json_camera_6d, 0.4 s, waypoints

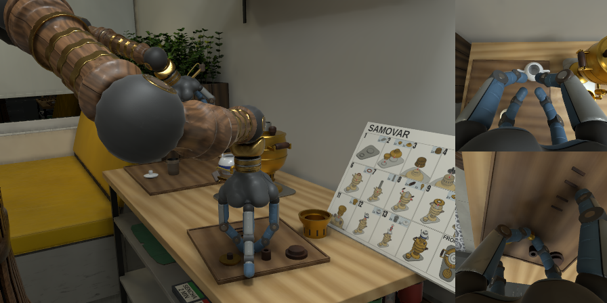R 51 215 970, 4 98 22, 100 -2 -7, 10, tips 0 -14 178, 118 0 177, 0 15 178, -124 0 174. L -78 -130 1574, 60 67 44, 79 -39 -48, 30, tips 0 25 179, 24 0 179, 0 -25 179, -25 0 179. Base. Camera 451, -4 -98 -22
{"right": {"position": [0.051, 0.215, 0.970], "rotation": [0.063, -0.217, 0.974, 0.997, -0.021, -0.069], "gripper": 0.010, "thumb": [0.000, -0.014, 0.178], "index": [0.118, 0.000, 0.177], "middle": [0.000, 0.015, 0.178], "ring": [-0.124, 0.000, 0.174]}, "left": {"position": [-0.078, -0.130, 1.574], "rotation": [0.151, -0.639, 0.755, 0.785, -0.386, -0.484], "gripper": 0.030, "thumb": [0.000, 0.025, 0.179], "index": [0.024, 0.000, 0.179], "middle": [0.000, -0.025, 0.179], "ring": [-0.025, 0.000, 0.179]}, "base": [0.000, 0.000, 0.000]}

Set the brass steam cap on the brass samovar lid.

{"right": {"position": [0.050, 0.191, 0.966], "rotation": [0.063, -0.218, 0.974, 0.997, -0.021, -0.069], "gripper": 0.000, "thumb": [0.000, -0.002, 0.170], "index": [0.117, 0.000, 0.177], "middle": [0.000, -0.004, 0.166], "ring": [-0.129, 0.000, 0.171]}, "left": {"position": [-0.077, -0.131, 1.574], "rotation": [0.152, -0.638, 0.755, 0.785, -0.386, -0.484], "gripper": 0.030, "thumb": [0.000, 0.025, 0.179], "index": [0.025, 0.000, 0.179], "middle": [0.000, -0.025, 0.179], "ring": [-0.025, 0.000, 0.178]}, "base": [0.000, 0.000, 0.000]}
